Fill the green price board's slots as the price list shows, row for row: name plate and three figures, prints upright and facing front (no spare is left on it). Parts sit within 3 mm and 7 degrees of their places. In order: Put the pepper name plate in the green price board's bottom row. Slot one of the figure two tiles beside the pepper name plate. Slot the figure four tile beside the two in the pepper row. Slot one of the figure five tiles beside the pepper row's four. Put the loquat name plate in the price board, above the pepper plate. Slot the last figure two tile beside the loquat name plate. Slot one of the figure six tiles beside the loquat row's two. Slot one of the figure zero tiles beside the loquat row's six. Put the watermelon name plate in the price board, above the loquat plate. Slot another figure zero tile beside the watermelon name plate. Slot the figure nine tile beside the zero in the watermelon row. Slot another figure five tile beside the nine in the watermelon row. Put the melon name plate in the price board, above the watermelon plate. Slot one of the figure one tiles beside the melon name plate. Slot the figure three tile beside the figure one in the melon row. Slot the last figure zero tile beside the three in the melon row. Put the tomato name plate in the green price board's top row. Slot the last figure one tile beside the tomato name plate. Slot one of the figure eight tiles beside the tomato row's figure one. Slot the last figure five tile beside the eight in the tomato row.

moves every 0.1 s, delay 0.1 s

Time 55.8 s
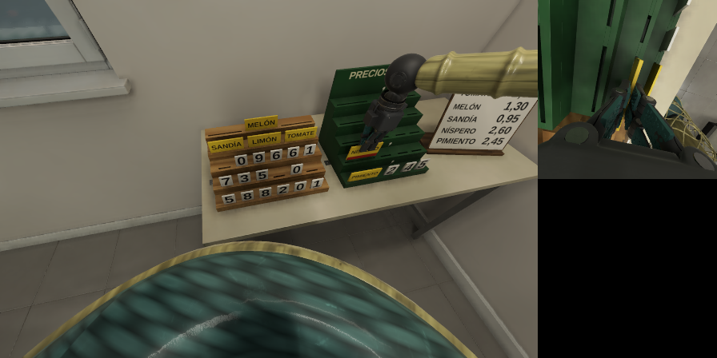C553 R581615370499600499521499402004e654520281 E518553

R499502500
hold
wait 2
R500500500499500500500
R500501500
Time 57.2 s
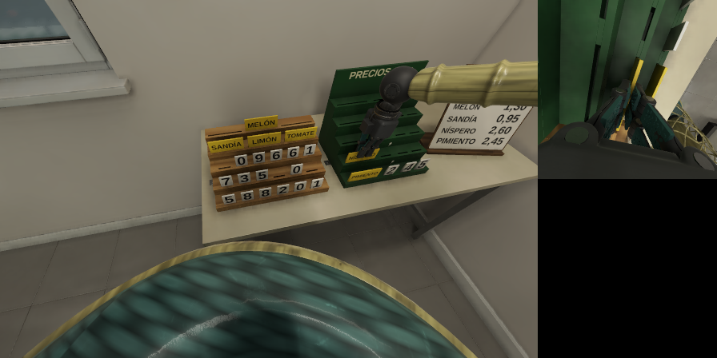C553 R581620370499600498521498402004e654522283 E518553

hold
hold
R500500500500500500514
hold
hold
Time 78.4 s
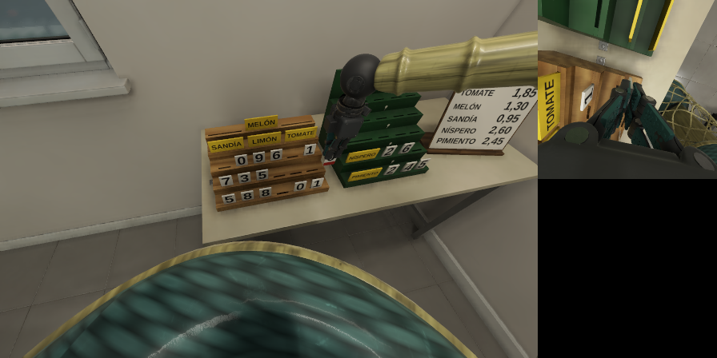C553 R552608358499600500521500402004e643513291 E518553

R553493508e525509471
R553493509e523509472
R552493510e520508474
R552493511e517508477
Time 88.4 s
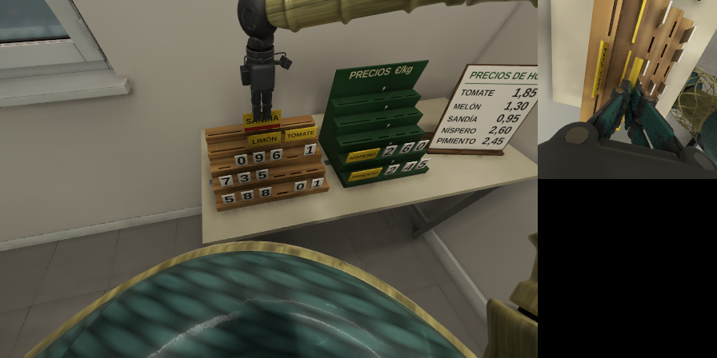C553 R497586374499600500521500402004e600501316 E518553

R552507506e538508484
R553507506e537509483
R553507505e536509482
R553507505e534509481
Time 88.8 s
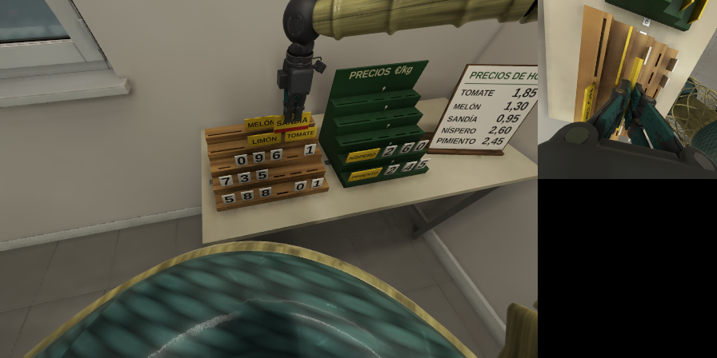C553 R520589377499600500521500402004e617505309 E518553

R553507505e532510481
R553507505e532511480
R553507506e531512480
R552507505e528512480
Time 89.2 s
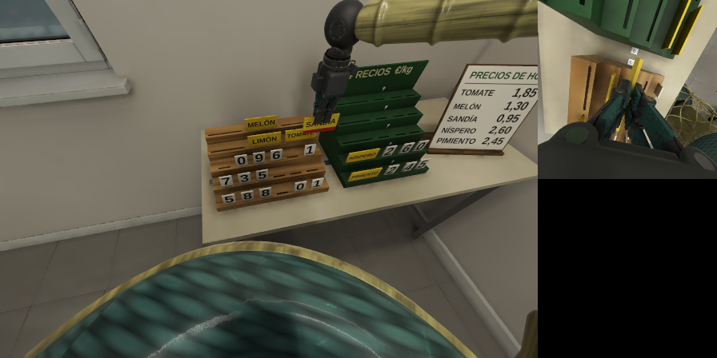C553 R543592379499600499521500402004e632510301 E518553

R552507505e526512481
R551508505e524512482
R545510505e520511485
R537513504e516511488
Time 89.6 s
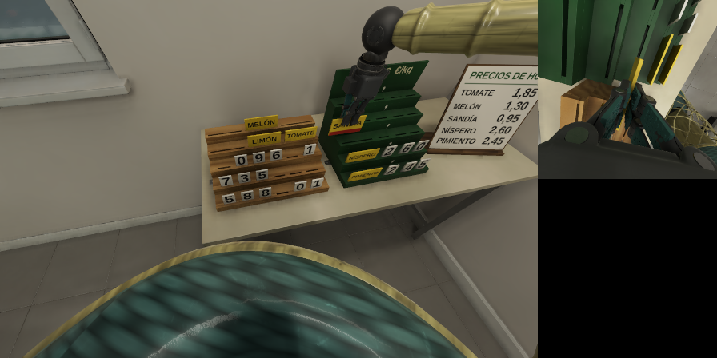C553 R565595381499600499521500402004e644515292 E518553

R526515503e511511493
R515517501
R507514501
R502509500
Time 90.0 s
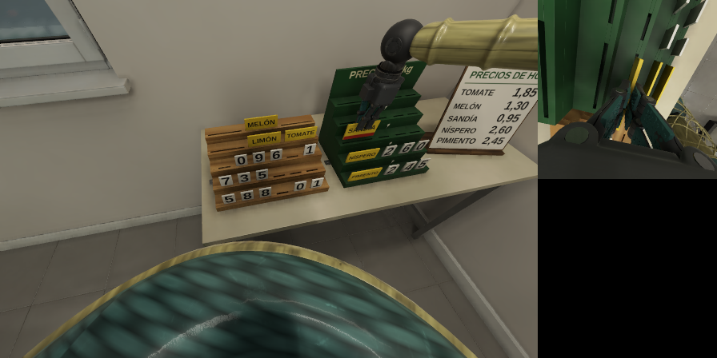C553 R578602383499600499521500402004e649520288 E518553

R499504500
hold
hold
hold
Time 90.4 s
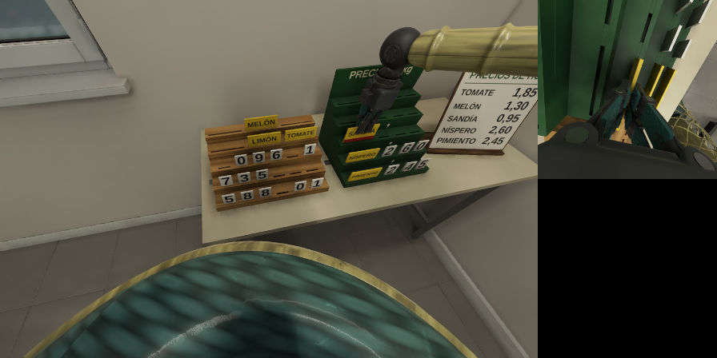C553 R578604383500600500521500402004e649521289 E518553

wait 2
R500502499
R500506499
R500511500
R499512500
R499508500
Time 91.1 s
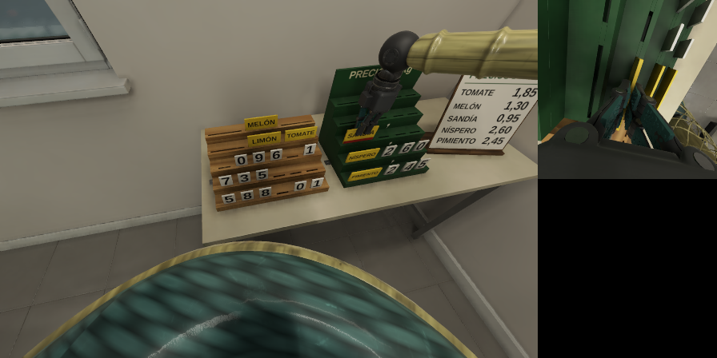C553 R578607383499600500521500402004e649521289 E518553

hold
hold
hold
R500500500500500500514
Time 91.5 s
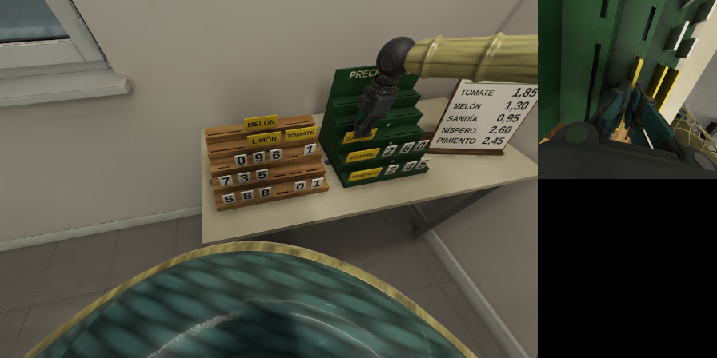C553 R578609382500600500521500402004e649522290 E518553

hold
hold
hold
R500497500
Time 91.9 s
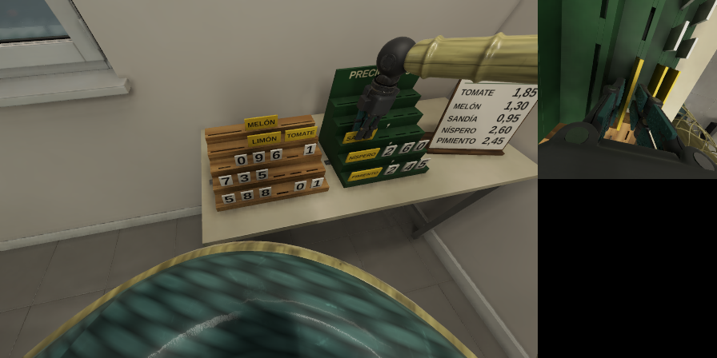C553 R578609382499600500521500402020e649522289 E518553

R500493500e502501499
R499485500
R499476499
R493472495
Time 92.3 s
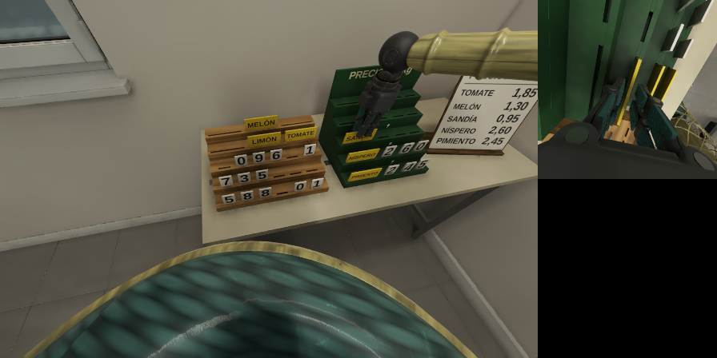C553 R578605382499600500521500402020e650522289 E518553

R483476489
R473487482e495491499
R465501475e495495502
R461510471e492495506
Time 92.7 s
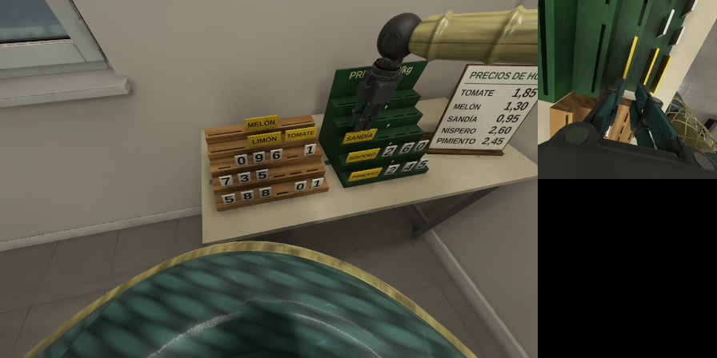C553 R570597377500600500521500402020e648516287 E518553

R458514470e490494509
R457517470e488495511
R458518470e487496513
R459517470e484496515
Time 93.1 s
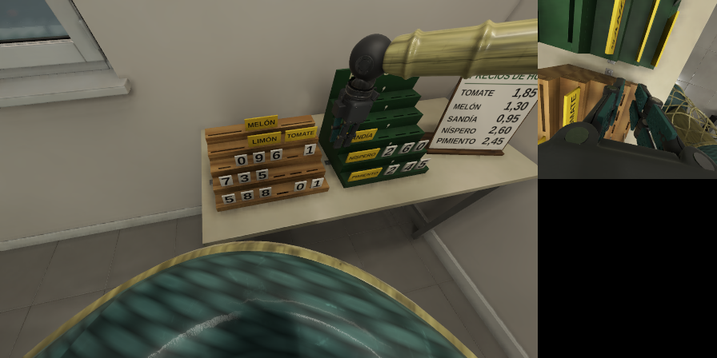C553 R552603364500600500521500402020e644513290 E518553

R458517470e482496517
R458519471e480497519
R460523472e478499521
R466528476e479503522
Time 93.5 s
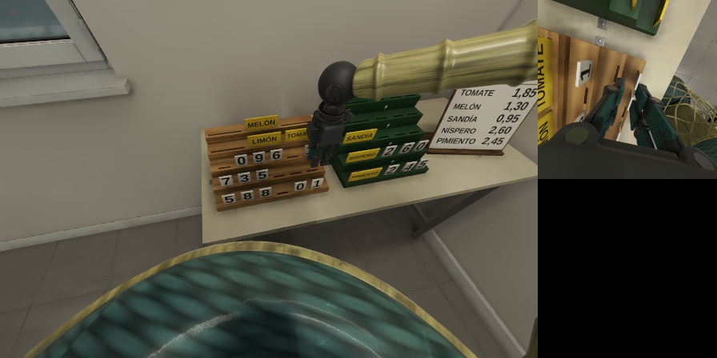C553 R532613350500600500521500402020e633511300 E518553

R476533482e483509521
R486534490e488512519
R494531496e494514514
R499523499e498512509
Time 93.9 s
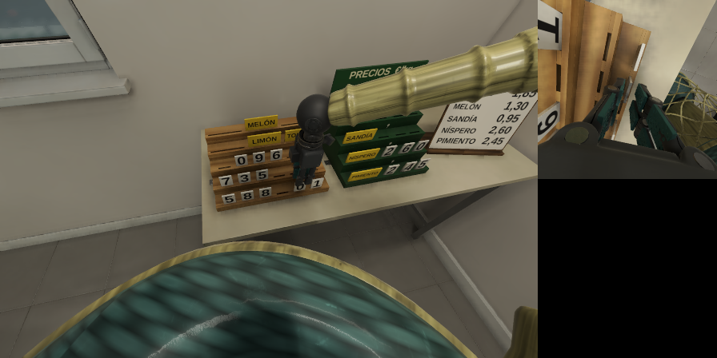C553 R525626344500600499521499402020e628514307 E518553

R500515499
R500508500
hold
hold
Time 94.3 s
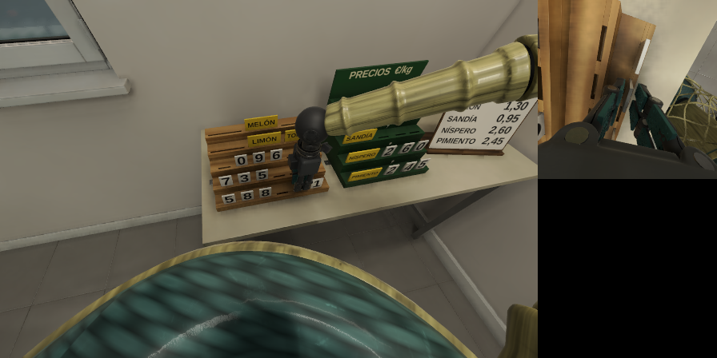C553 R525631344500600499521499402020e627518310 E518553

hold
R500500500500500500480
hold
hold
hold
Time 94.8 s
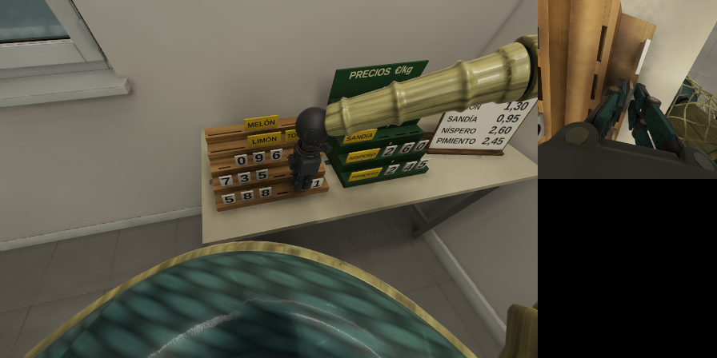C553 R525632344500600499521500402006e627518310 E518553

hold
hold
R499497500
R499492500
R500483500
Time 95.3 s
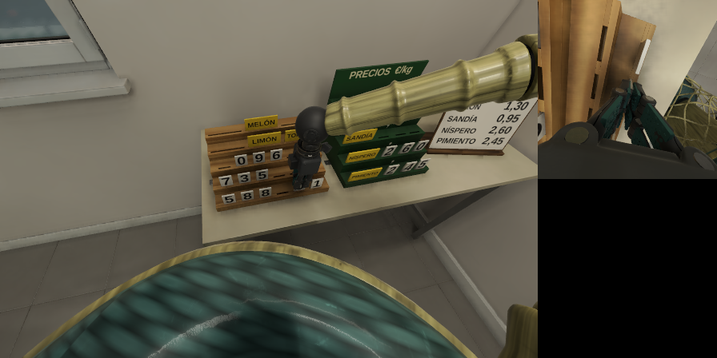C553 R525631344500600499521500402004e627518310 E518553

R501472500e505488488
R503461502e509485483
R508453505e511483479
R517453510e516484475
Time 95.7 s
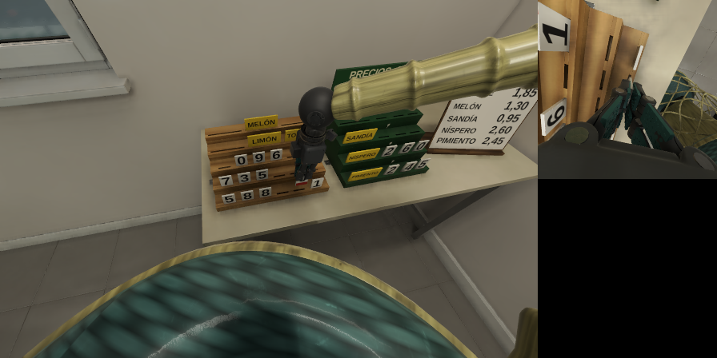C553 R526617345499600500521500402004e629512305 E518553

R528458516e521490473
R537468521e524498474
R544478525e525504476
R548485526e523508479
